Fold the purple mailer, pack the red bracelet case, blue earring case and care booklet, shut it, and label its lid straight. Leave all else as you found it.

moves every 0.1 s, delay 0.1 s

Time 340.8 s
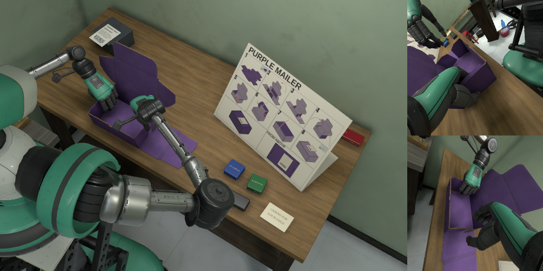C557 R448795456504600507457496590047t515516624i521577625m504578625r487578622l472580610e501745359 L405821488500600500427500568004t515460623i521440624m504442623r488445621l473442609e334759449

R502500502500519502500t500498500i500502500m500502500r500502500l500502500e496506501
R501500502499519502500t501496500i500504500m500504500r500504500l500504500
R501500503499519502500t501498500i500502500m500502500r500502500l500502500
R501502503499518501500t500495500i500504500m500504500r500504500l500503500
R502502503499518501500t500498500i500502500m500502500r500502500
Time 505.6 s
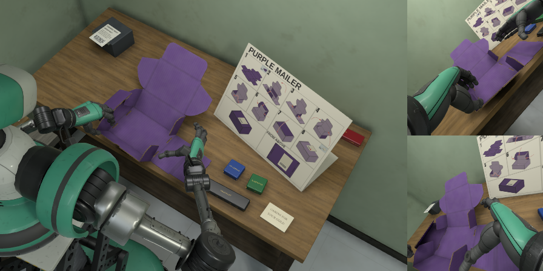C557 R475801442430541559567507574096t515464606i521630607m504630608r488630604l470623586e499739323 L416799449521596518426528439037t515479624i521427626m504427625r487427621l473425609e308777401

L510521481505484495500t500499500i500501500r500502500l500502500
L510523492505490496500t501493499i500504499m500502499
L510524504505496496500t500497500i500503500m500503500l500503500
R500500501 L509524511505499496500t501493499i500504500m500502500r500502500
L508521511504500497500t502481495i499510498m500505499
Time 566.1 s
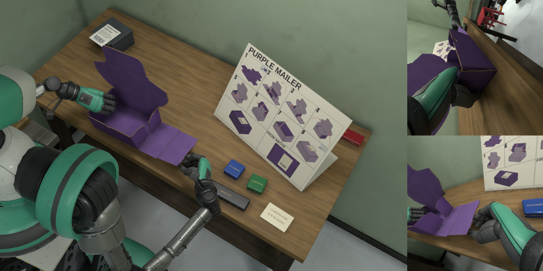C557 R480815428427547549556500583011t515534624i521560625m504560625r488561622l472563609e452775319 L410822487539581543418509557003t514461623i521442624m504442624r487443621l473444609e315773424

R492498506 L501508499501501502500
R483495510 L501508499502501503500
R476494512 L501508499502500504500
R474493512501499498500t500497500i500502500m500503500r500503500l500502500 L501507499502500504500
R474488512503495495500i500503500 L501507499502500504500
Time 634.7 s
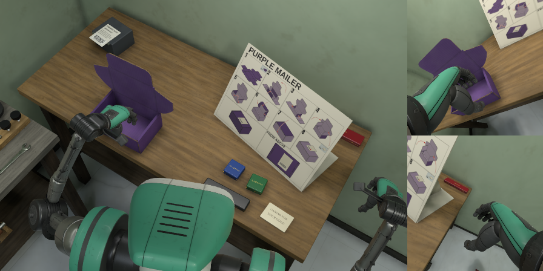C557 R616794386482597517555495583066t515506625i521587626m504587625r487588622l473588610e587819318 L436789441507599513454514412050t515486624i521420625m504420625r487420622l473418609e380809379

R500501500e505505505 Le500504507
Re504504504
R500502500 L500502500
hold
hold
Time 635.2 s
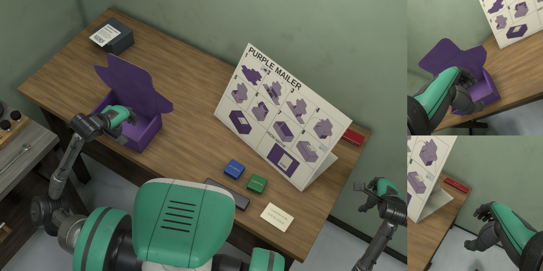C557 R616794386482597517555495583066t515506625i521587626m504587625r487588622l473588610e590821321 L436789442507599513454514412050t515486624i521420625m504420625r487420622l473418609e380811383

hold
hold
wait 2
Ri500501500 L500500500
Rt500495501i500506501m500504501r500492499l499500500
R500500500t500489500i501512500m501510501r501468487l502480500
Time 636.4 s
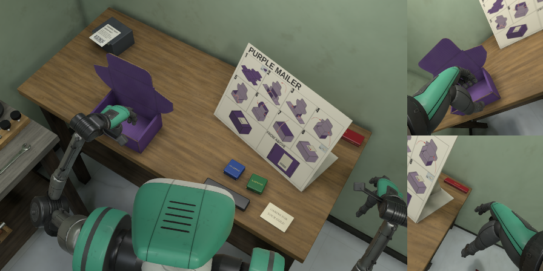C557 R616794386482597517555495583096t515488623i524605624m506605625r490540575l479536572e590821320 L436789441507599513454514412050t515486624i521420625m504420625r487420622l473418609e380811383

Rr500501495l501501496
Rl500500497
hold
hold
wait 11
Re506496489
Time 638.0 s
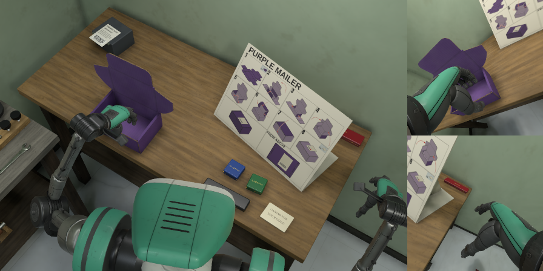C557 R616794386482597517555495583096t515488623i524606624m506606625r490540566l478539560e590821320 L436789442507599512454514412050t515486624i521420625m504420625r487420622l473418609e380811383

Re512490475
R501500499e513485468
Re512482467
Re510480468
Re509480470
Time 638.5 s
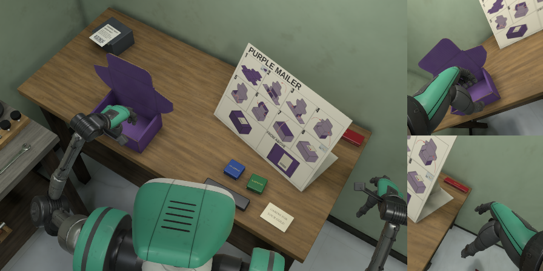C557 R617794386482597517555496583096t515488623i524606624m506606625r490540566l478539560e595815308 L436789442507599513454514412050t515486624i521420625m504420625r487420622l473418609e380811383

Re507478473
Re506478475
Re504482480
hold
hold
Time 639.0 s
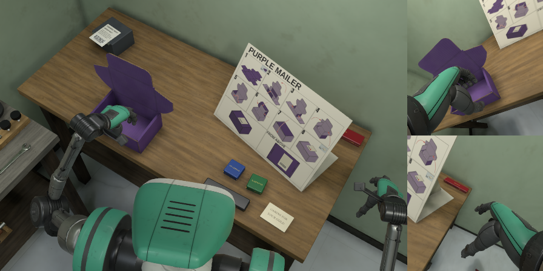C557 R616794386482597517555496583096t515488623i524606624m506606625r490540566l478539560e599804294 L436789441507599512454514412050t515486624i521420625m504420625r487420622l473418609e380811383

hold
R500500500
hold
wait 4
R507503514t500503501i500497501m500497500
R515507528499501500500t500506501i500495501
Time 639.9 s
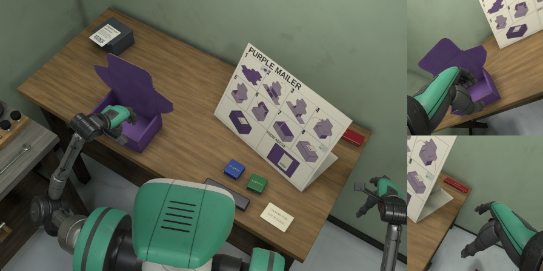C557 R617794386482597517555495583096t515488623i524605624m506606625r490540566l478539559e599804294 L436789441507599512454514412050t515486624i521420625m504420625r487420622l473418609e380811383

R519509533499501501500t500507502i500496501
R519509533t500515503i500493502m500495501r500500498l501500499
R518508534t500503500i500497500m500495500r500500499l501500500e512460507
R518508534t500509501i500495501m500494500r500500499l500500499
R519509532t500495499i500502499m500499500r500500501l500500501
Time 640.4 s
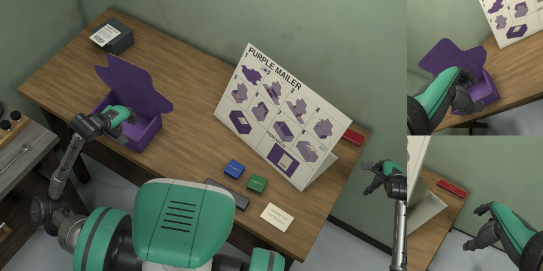C557 R626799404481597515555498583083t515500625i524597626m506599625r490540565l479539559e606787298 L436789442507599513454514412050t515486624i521420625m504420625r487420622l473418609e380811383

R521508531501501500500t500500499i500498499m500495500e501419519
R522507532t500499499m500495500e495431531
R519508535501501501500i500497500m500495500e494458542
R519508535t500503500i500495500m500496500
R519508535t500503500i500495500m500495500
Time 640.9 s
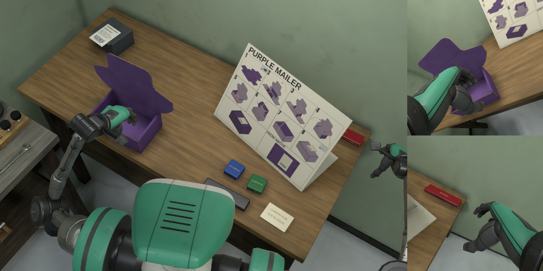C557 R637803421480597515556499583078t515500625i524594625m506592625r490540566l479539560e606753311 L436789441507599513454514412050t515486624i521420625m504420625r487420622l473418609e380811383

R518507535501501500500t500503500i500496500
R516508532t500503500i500497500
R510506520t500503500m500499500
R504502508t500507500i500496500m500496500r500500499l500500499
Rt501518499i500491500m500490499r500500497l500500497
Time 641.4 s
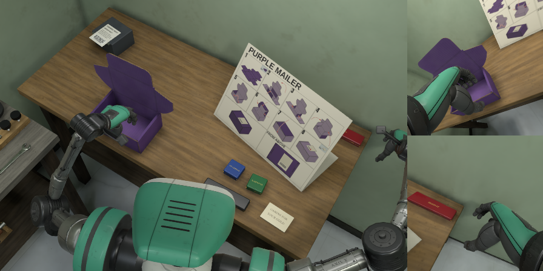C557 R644807436479597515557499582067t515505625i523588625m506588625r490540566l479539560e603752333 L436789442507599512454514412050t515486624i521420625m504420625r487420622l473418609e380811383

Rt500500499i500499500m500499500r499500500l501500500
R499501502t500495500r500500501l500500501
R496509516
R491517530t500498500i500501500m500501500
R484519536
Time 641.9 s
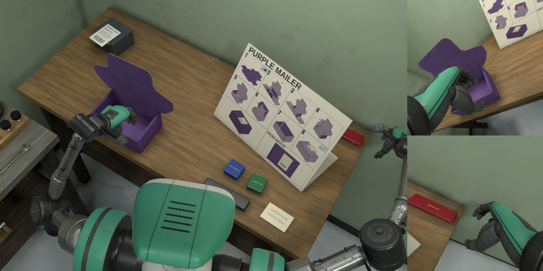C557 R643809440480597516557498582063t515508625i523586625m506586625r490540566l478539559e602753336 L436789441507599513454514412050t515486624i521420625m504420625r487420622l473418609e380811383

R480515534500501500500
R476509528t500501500i500499500m500499500
R472505523i501500500m500499500
R471503521i500499500
R472503521
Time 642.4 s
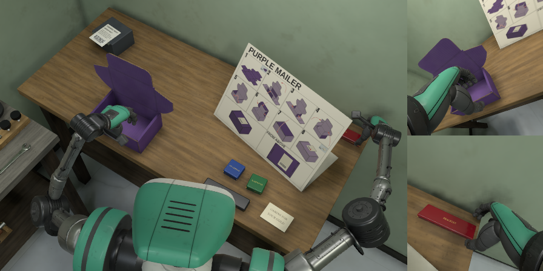C557 R631815456479597516558499582061t515509624i524585625m506585625r490540566l478539559e596755351 L436789441507599513454514412050t515486624i521420625m504420625r487420622l473418609e380811383

R477507517t500505500i500498500m500498500
R483511512t500501500m500499500
R490514506t500505500i500497500m500497500
R495514503t500499500i500499500m500499500
R497508501m500501500
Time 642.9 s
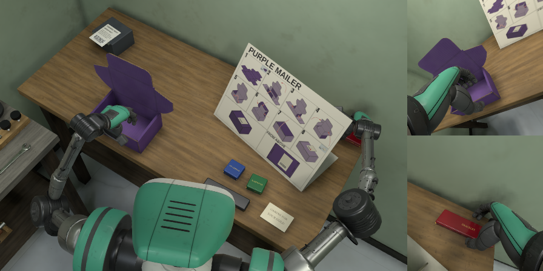C557 R622821463480597516558499582055t515513624i524583625m506583625r490540566l478539559e592755357 L436789442507599512454514412050t515486624i521420625m504420625r487420622l473418609e380811383

Ri500501500m500501500
R499502500m500502501
hold
Rt500501500m500501501
R499503500t500506500i500497500m500498500
R499504500t501514499i499493500m500494500r500500497l501500498
R500505499t502527495i499486499m500487498
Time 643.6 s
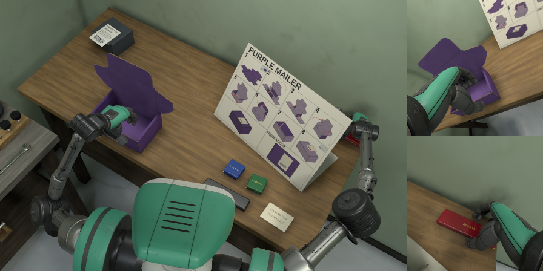C557 R621821463480597517558498582055t515512624i524583625m506582625r490540566l478539559e592756357 L436789441507599512454514412050t515486624i521420625m504420625r487420622l473418609e380811383

Rt503533491i499482497m500482496r500500497l501500497
Rt499490501i501503500m500502501r500500502l500500502
R499505499t499487501i500504500r500500502l500500502
Rt499486501m500503502r500500502
Rt500494500m500503502r500500501l500500501
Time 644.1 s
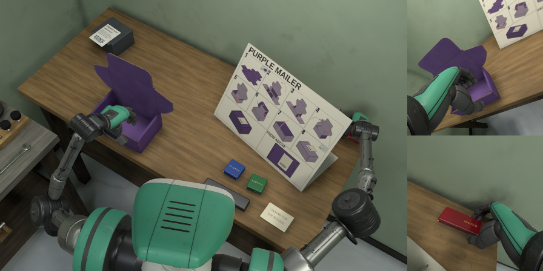C557 R621822464480597517558497582045t515518624i524578625m506577624r490540565l479539559e592756357 L436789441507599513454514412050t515486624i521420625m504420625r487420622l473418609e380811383

Rt500502500i500498500m500500502
Rt500510500i500497500m500499501l501500500
Rt501516498i500494499m500496499r500500497l500500497
Rt501519497i499492499m500493499l501500497
R499504498t500498500i500498500m500499501r500500501l500500501
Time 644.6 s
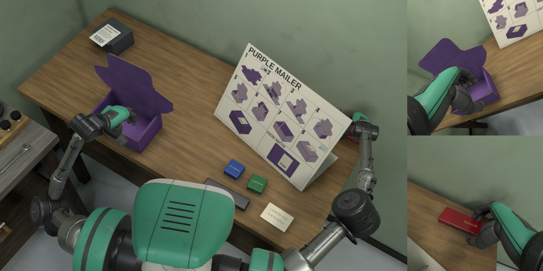C557 R622822464480597517558497582041t515521624i524576625m507577624r490540565l479539559e592756357 L436789441507599512454514412050t515486624i521420625m504420625r487420622l473418609e380811383

Rt500502500i500498500m500499501r500500502l500500502
Rt501509499i500495500m499495500r500501499l500501499
Rt501516497i499493499m499492499r500500497l501500497
Ri499492499l501500497
Rt501515497i499490499m500491499r500500497l500500498
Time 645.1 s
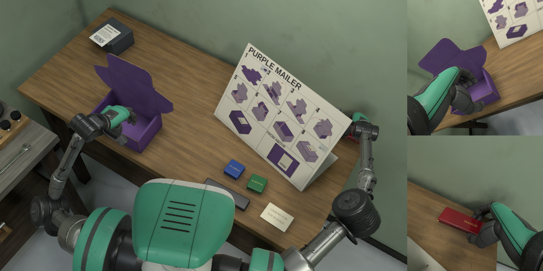C557 R621822464480597517558497582038t515523624i524576625m506577624r490540563l479540557e592756357 L436789441507599512454514412050t515486624i521420625m504420625r487420622l473418609e380811383

Rl500500498
Rr500500497l500500498
R499503499i499490498r500500497l500501498
hold
Rr499501498l500501498
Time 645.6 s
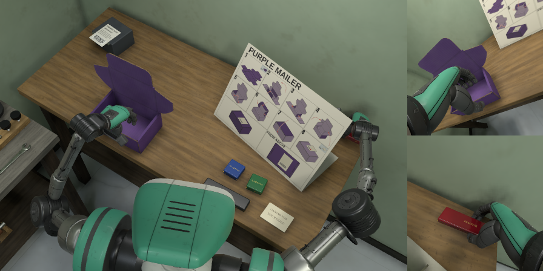C557 R621822464480597517558497582037t515523624i523575626m507576625r491540559l479540553e592756357 L436789441507599513454514412050t515486624i521420625m504420625r487420622l473418609e380811383

hold
hold
Rt502516496i499491498r500501499l500501499
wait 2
R501495497r500502499
R504486495
R512481489t501513497i500493499m499493499
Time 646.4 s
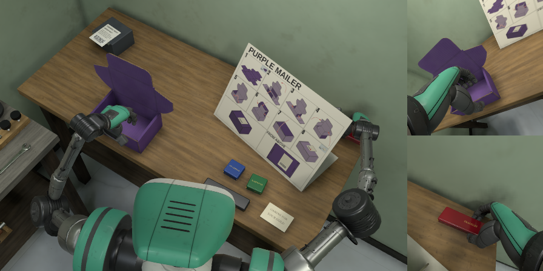C557 R622821463480597516558499582037t515523624i523575625m507575625r490543556l478542551e592756357 L436789442507599512454514412050t515486624i521420625m504420625r487420622l473418609e380811383

R520482481t501511498i500494499m499495499
R525485474t501513497i500493499m500494498
R527486472t501515497i499492499m500493498
R527487468t501516496i499491499m500492498e513495474
R527488465e512494473
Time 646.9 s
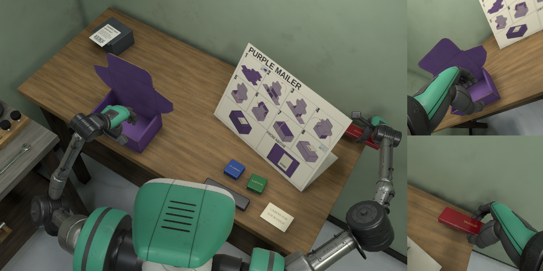C557 R633812451480597516558498582037t515523624i524575625m506575625r490543556l478542551e597753348 L436789442507599512454514412050t515486624i521420625m504420625r487420622l473418609e380811383

R527488463e512497471
R525490465
R516494479
R506497493
hold
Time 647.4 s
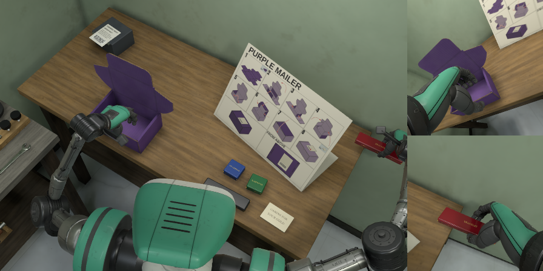C557 R645808436480597516558498582037t515523624i524574626m506575625r490543556l478542551e603752334 L436789441507599513454514412050t515486624i521420625m504420625r487420622l473418609e380811383

hold
R492495487
R485492474
R482490468500500500500
R481491468
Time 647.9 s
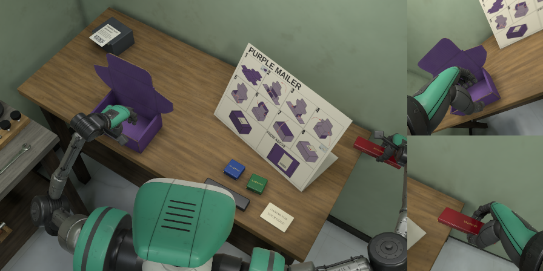C557 R641806429480597516558498582037t515523624i524574626m506575625r490543556l478542551e604750326 L436789442507599512454514412050t515486624i521420625m504420625r487420622l473418609e380811383

R481492469
R482492469
R483492470
R483493472e506551471
R482493476e504578484
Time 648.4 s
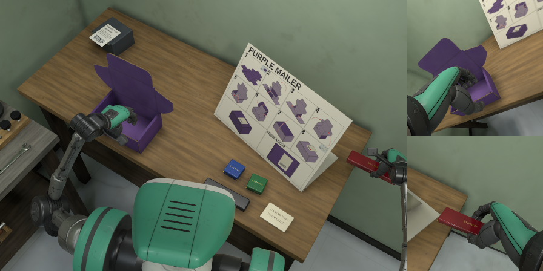C557 R631801413480597516558498582037t515523624i524574626m506575625r490543556l478542551e606757304 L436789441507599512454514412050t515486624i521420625m504420625r487420622l473418609e380811383

R483493476e498580495
R484494474
R484494470
R482491469
R482491467
